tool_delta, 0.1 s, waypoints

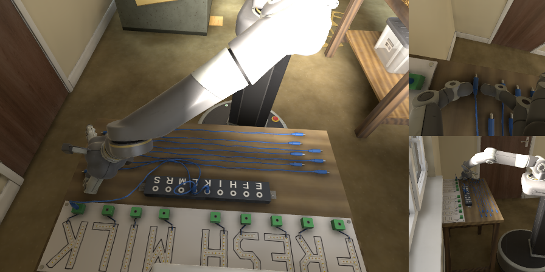R -325 628 318, -63 77 11, -1 -15 99, 14, tips 0 -20 158, 30 124 157, 0 17 160, -30 119 162. Base. Camera 645, 1 82 58, 100 -2 0

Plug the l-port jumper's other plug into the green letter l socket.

R497499505500500500493t500503500i500501500m500495500r500506494 B500500500
